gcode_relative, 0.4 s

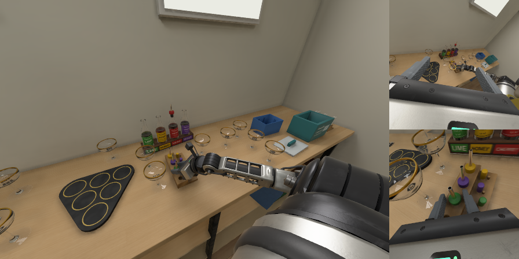R 477 -278 47, 77 26 -58, 32 -95 0, 40. L 343 237 568, 52 -78 -33, -78 -60 19, 110. Base. Head -42 32. Camera 107 -60 526, 63 -56 -53, -67 -75 0

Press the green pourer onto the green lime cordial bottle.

T1 G91 G1 X0.1 Y0.1 Z-0.5 A0.0 B0.0 C0.0 S0.0
